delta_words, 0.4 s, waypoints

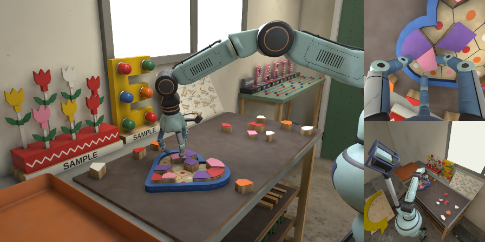R -24 411 940, 11 98 14, -59 17 -79, 52, tips 0 -34 146, 29 17 147, -30 17 147. Base. Camera 481, 0 31 95, 100 2 0

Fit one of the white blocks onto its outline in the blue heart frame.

R right 32 up 30 away 35 cw 4 tipleft 1 close 9t500503500i495497499m506497499 B500500500
